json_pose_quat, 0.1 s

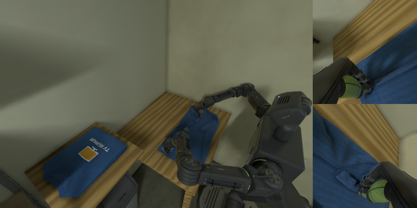R 497 -326 839, -20 -18 -96, 97 -16 -17, 0, tips 16 40 125, 22 52 126, 8 50 127, -13 47 122, -27 49 109. L 541 128 833, -7 1 -100, -100 -1 7, 0, tips 15 -40 125, 21 -52 126, 2 -49 126, -13 -47 121, -28 -49 109. Base. Camera 230 714 1745, 46 -65 -60, -83 -56 -2
{"right": {"position": [0.497, -0.326, 0.839], "rotation": [0.002, 0.749, 0.649, -0.133], "gripper": 0.000, "thumb": [0.016, 0.040, 0.125], "index": [0.022, 0.052, 0.126], "middle": [0.008, 0.050, 0.127], "ring": [-0.013, 0.047, 0.122], "little": [-0.027, 0.049, 0.109]}, "left": {"position": [0.541, 0.128, 0.833], "rotation": [0.022, 0.708, -0.705, -0.027], "gripper": 0.000, "thumb": [0.015, -0.040, 0.125], "index": [0.021, -0.052, 0.126], "middle": [0.002, -0.049, 0.126], "ring": [-0.013, -0.047, 0.121], "little": [-0.028, -0.049, 0.109]}, "base": [0.000, 0.000, 0.000]}

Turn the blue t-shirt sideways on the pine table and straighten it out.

{"right": {"position": [0.498, -0.326, 0.839], "thumb": [0.019, 0.073, 0.110], "index": [0.019, 0.031, 0.117], "middle": [0.005, 0.039, 0.121]}, "left": {"position": [0.542, 0.129, 0.833], "thumb": [0.019, -0.073, 0.109], "index": [0.019, -0.032, 0.117], "middle": [0.004, -0.040, 0.121]}}
